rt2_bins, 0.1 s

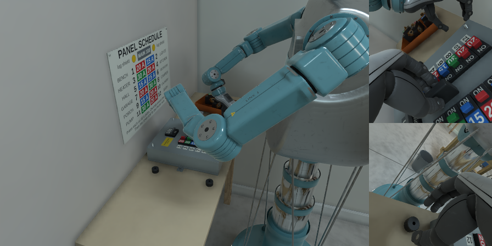R 304 -170 50, 0 0 -100, -91 40 -1, 45, tips 15 17 124, 24 77 126, 6 77 126. L 430 2 88, 3 -2 -100, -2 100 -2, 10, tips 16 -33 124, 24 -58 125, 7 -58 125. Base. Camera 137 806 631, 32 -80 -51, -94 -35 -3

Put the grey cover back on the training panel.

0 128 128 128 128 128 128 155 128 130 128 128 127 128 128 127 128 128 128 129 128 128 128 223 128 129 128 128 127 128 128 127 128 128 128 128
